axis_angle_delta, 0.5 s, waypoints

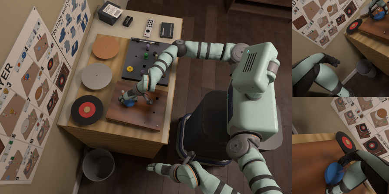R 629 37 81, 0 0 -100, 96 26 0, 62, tips 12 2 105, 20 76 106, 5 77 105. L 430 359 192, 0 0 -100, -100 0 0, 81, tips 13 10 103, 18 -89 104, 3 -90 105. Base. Camera 521 422 1095, 2 -39 -92, -99 -16 4

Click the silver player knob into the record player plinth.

right position: -0.5 -1.0 5.1; rotation: -0.16 -0.03 0.99 0.5; gripper: 6.2; thumb: 0.1 0.0 0.0; index: 0.0 -0.1 0.0; middle: 0.0 0.0 0.0
left position: 0.0 0.0 0.0; rotation: 0.95 0.32 -0.04 0.1
base: 0.0 0.0 0.0
